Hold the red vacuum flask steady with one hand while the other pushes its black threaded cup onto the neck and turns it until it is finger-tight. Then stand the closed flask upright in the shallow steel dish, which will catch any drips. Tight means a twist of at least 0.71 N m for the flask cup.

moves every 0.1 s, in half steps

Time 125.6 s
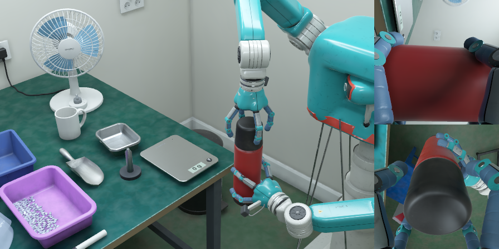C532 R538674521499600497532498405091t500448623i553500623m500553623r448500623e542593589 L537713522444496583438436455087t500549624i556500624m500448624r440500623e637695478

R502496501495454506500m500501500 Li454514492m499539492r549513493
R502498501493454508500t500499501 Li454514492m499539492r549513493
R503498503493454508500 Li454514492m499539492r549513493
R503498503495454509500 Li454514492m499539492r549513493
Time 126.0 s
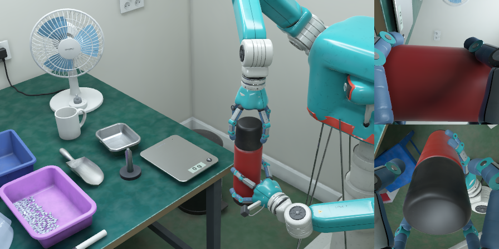C532 R538675520496600491562496422094t500446623i554500623m500554623r447500623e539593592 L537713522444496583438436455087t500549624i556500624m500448624r440500623e636695478

R503498503495454509500 Li454514492m499539492r549513493
R503496503496454510500 Li454514492m499539492r549513493
R502496501496454510500 Li454514492m499539492r549513493
R502498501496456510500 Li454514492m499539492r549513493
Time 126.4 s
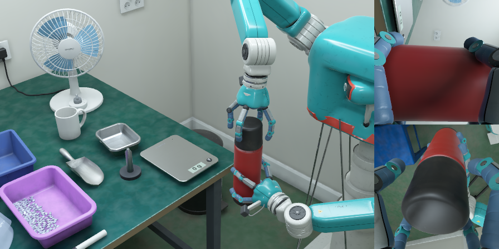C532 R538675520492599486586499449094t500446624i554500623m500554623r447500623e537594595 L537713522444496583438436455087t500549624i556500624m500448624r440500623e636695478

R502498501496458510500 Li454514492m499539492r549513493
R503498503496464510500 Li454514492m499539492r549513493
R503496503498476509500 Li454514492m499539492r549513493
R503496503499486504500 Li454514492m499539492r549513493
